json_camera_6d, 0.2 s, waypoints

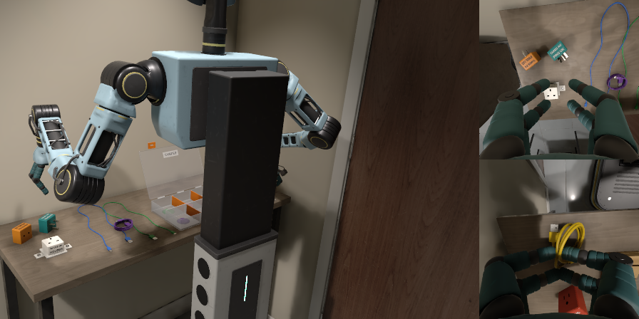R 115 135 1717, -8 94 33, -74 16 -65, 2, tips 19 -10 106, 19 8 105, -19 5 110, -19 -5 110. L -574 83 1245, -8 94 32, 78 -14 61, 26, tips 19 21 131, 19 -21 131, -19 -21 131, -19 21 131. Base. Camera 1465, 8 -94 -33
{"right": {"position": [0.115, 0.135, 1.717], "rotation": [0.664, 0.298, -0.685, -0.743, 0.165, -0.649], "gripper": 0.002, "thumb": [0.019, -0.010, 0.106], "index": [0.019, 0.008, 0.105], "middle": [-0.019, 0.005, 0.110], "ring": [-0.019, -0.005, 0.110]}, "left": {"position": [-0.574, 0.083, 1.245], "rotation": [-0.624, -0.300, 0.721, 0.777, -0.144, 0.613], "gripper": 0.026, "thumb": [0.019, 0.021, 0.131], "index": [0.019, -0.021, 0.131], "middle": [-0.019, -0.021, 0.131], "ring": [-0.019, 0.021, 0.131]}, "base": [0.000, 0.000, 0.000]}

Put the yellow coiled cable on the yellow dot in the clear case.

{"right": {"position": [0.119, 0.097, 1.704], "rotation": [0.665, 0.297, -0.685, -0.742, 0.163, -0.650], "gripper": 0.000, "thumb": [0.019, -0.007, 0.103], "index": [0.019, 0.002, 0.101], "middle": [-0.019, -0.008, 0.099], "ring": [-0.019, 0.009, 0.099]}, "left": {"position": [-0.574, 0.083, 1.245], "rotation": [-0.624, -0.302, 0.721, 0.777, -0.144, 0.613], "gripper": 0.026, "thumb": [0.019, 0.022, 0.131], "index": [0.019, -0.021, 0.131], "middle": [-0.019, -0.021, 0.131], "ring": [-0.019, 0.021, 0.131]}, "base": [0.000, 0.000, 0.000]}
